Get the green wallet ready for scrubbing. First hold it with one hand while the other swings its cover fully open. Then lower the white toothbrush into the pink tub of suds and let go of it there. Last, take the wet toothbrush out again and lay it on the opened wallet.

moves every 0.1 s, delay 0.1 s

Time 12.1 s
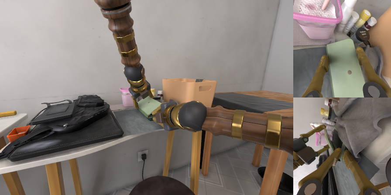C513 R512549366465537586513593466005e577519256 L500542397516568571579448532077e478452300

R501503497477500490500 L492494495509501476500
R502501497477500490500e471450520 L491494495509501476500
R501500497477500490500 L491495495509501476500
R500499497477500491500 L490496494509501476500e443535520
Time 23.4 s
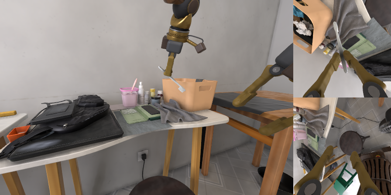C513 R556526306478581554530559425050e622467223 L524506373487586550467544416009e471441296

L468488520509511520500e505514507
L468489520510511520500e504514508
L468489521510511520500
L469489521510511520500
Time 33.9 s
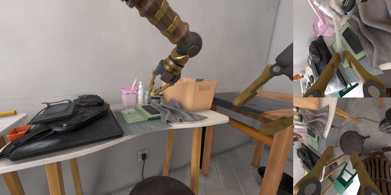C513 R556526306478581555530559425050e622467223 L510525372455573552586551503010e477453301

L502515495505489479500
L502517496506489478500
L502519497506489478500
L501521497506489478500
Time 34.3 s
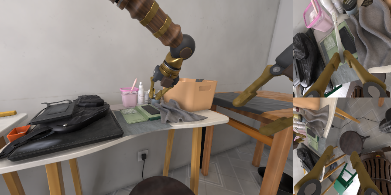C513 R556526306478581554530559425050e622467223 L511531372467579552594528516010e472452303

L501522498505489479500
L501521498505489480500
L500514498504492485500
hold
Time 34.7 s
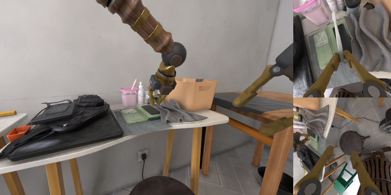C513 R556526306478581554530559425050e622467223 L512538372479582553595505529010e467452304

L499502498
hold
hold
hold
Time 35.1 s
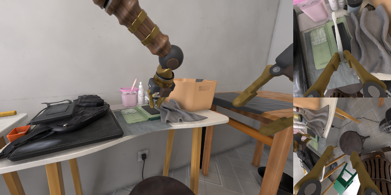C513 R556526306478581554530559425050e622467223 L512539372482582554595500532010e466452305

L499510499
L499520499e509529509
L499524499
L499519498500500500516
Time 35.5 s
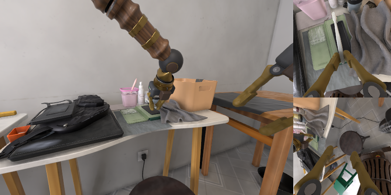C513 R556526306478581555530559425050e622467223 L512543372482582554595500532010e467454305

L499510498
hold
L499501499
hold
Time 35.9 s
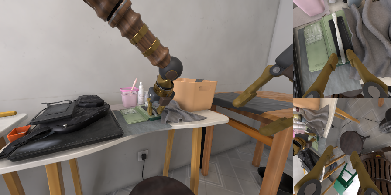C513 R556526306478581555530559425050e622467223 L512547372482583554595500532026e468457306

hold
hold
L500485491
L501470484501500500540
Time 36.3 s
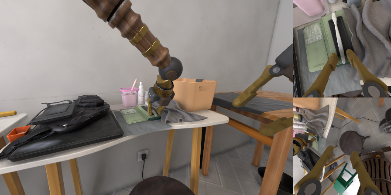C513 R556526306478581554530559425050e622467223 L512547372482583554595500532026e468457306

L502456476501500500540
L502450469500500500540e495475490
L502447462e492472487
L502445457e491471485
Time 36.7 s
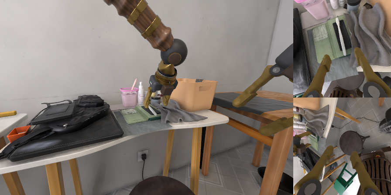C513 R556526306478581554530559425050e622467223 L513534365483582554595499531070e466448303

L502444454e492470482
L501447455500500501500e494473481
L500461467e498484488
L499478480
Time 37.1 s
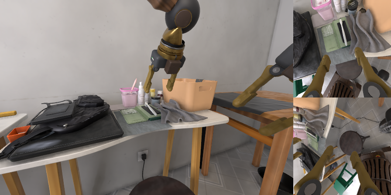C513 R556526306478581554530559425050e622467223 L513517351483582554595499531070e461434295

hold
hold
hold
hold
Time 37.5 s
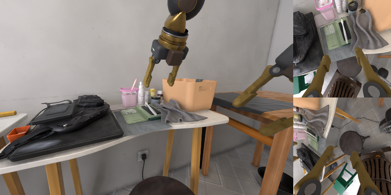C513 R556526306478581554530559425050e622467223 L513514348482582554595500531070e459431292

hold
hold
hold
hold
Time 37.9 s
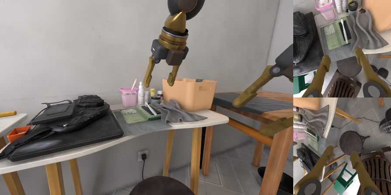C513 R556526306478581554530559425050e622468223 L513514348482582554595500532070e459431292

hold
hold
hold
hold
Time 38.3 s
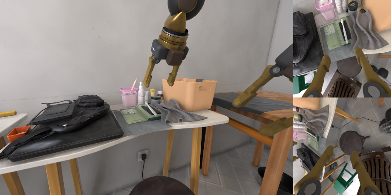C513 R556526306478581555530559425050e622467223 L513514348482582554595500532070e459431292

hold
hold
hold
hold
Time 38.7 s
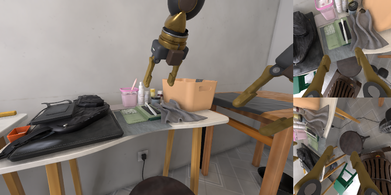C513 R556526306478581555530559425050e622467223 L513514348482582554595500532070e459431292

hold
hold
hold
hold
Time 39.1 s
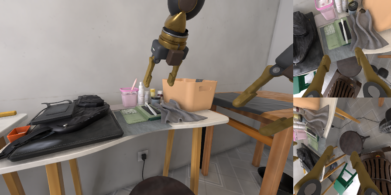C513 R556526306478581555530559425050e622467223 L513514348482582554595500532070e459431292

done
